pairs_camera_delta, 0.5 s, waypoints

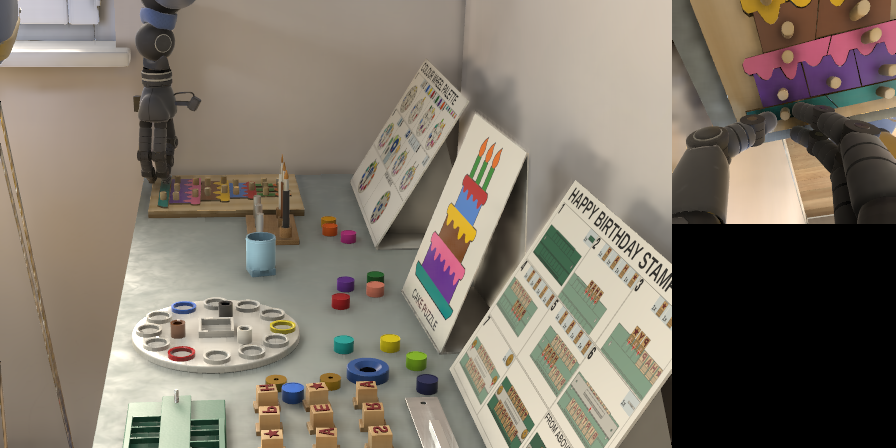R -353 -107 2268, 0 95 32, -18 31 -93, 16, tips 0 -20 177, 15 19 178, -15 18 178. Camera 648, 2 -95 -31

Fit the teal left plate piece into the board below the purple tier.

position x=+1 y=-32 z=-11 grip=+1 thumb thumb_x=+0 thumb_y=+0 thumb_z=+0 index index_x=+0 index_y=+0 index_z=+0 middle middle_x=+0 middle_y=+0 middle_z=+0
